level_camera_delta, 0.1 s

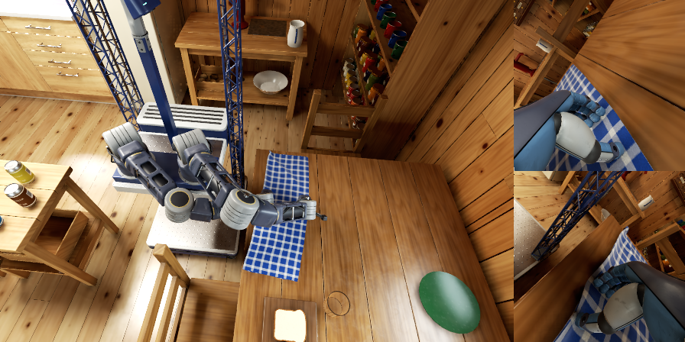R 61 1103 619, 0 100 0, 18 0 98, 44, tips 13 11 104, 18 68 105, 3 68 105, -10 68 102. L 248 1102 589, 0 100 0, -19 0 -98, 44, tips 12 -11 104, 18 -67 105, 3 -68 105, -11 -68 102. Camera 1116, 2 81 59, 100 -2 0

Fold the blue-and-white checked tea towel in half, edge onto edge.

R500501500500500500501t500499500i500501499m500500500r500499500 L499502499500500500499t500499500i500500501m500499500r500500500
